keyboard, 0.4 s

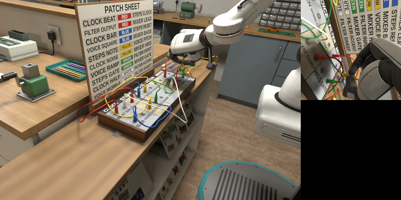R 160 305 844, 18 73 66, -94 -8 34, 0, tips 25 53 155, 26 78 157, 10 64 89, -15 61 80, -31 60 72. Base. Camera 421, 3 51 86, 100 -6 0

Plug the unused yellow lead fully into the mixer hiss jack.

> a1 f31 l4 thumb -1 -3 1
